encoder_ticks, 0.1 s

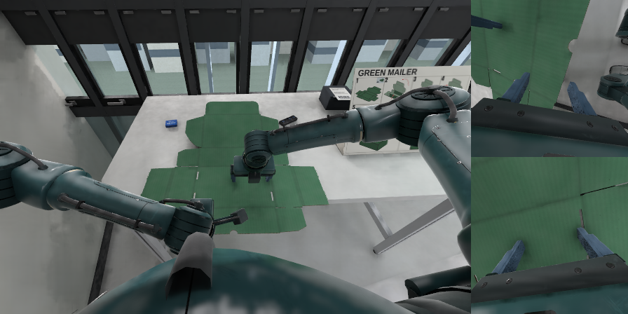R joints 85 33 -111 104 61 -67 90, 473 -128 17, 29 -5 -96, -15 -99 0, 100. L joints 78 19 -111 128 40 -85 18, 333 22 35, 44 -7 -89, -88 15 -45, 73. Torso joints 365. Base. Head -10 46. Camera 107 -13 514, 68 -12 -72, -17 -99 0
3014,2419,787,3233,2743,1281,3073,100,2941,2261,781,3500,2501,1078,2252,73,365,0,0,2048,1936,2574

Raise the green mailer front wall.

3003,2415,782,3221,2740,1291,3070,100,2920,2252,743,3475,2418,1087,2273,73,366,0,0,2048,1936,2574
